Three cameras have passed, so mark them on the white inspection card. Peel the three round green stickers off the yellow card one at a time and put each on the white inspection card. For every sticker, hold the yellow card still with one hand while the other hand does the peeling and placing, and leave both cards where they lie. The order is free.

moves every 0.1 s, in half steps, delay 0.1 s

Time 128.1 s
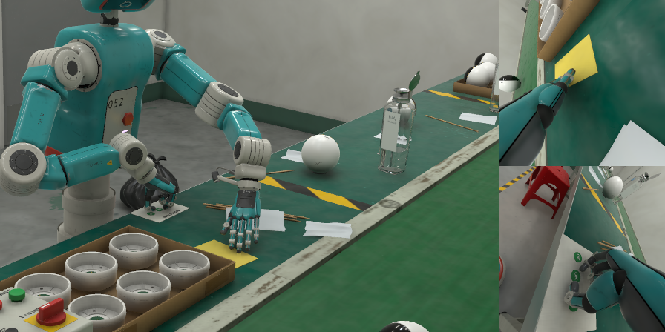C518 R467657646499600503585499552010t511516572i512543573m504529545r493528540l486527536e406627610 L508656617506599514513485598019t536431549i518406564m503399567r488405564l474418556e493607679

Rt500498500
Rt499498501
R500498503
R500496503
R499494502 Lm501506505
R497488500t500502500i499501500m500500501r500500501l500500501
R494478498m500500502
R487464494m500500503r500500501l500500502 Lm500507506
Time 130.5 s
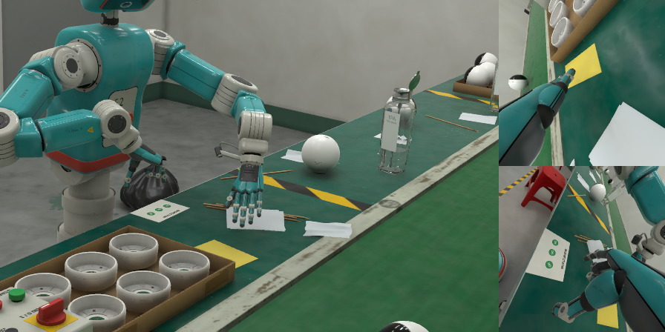C518 R461637630499600504585499552047t510492580i510570580m504529549r494527543l486525539e398609600 L509644625507599515513484598019t536431549i518406564m503400568r488405564l474418556e500604688

R493478461 L503468541m500499499
R493482471 L503476531m500500499
R495488482 L501486520m500501500
hold
L499498504
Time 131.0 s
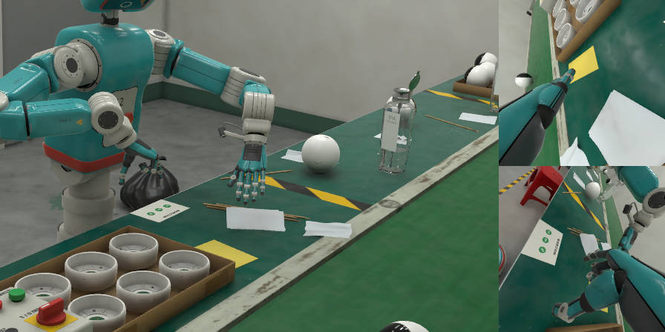C518 R459632622499600504585499552047t510492580i510569580m504529549r494527543l486525539e394600599 L510637633506599515513484598019t536431549i518406564m503399567r488405564l474418556e505602697

Lm500499500
hold
L498498503
hold
R497502500 Lm500499499
hold
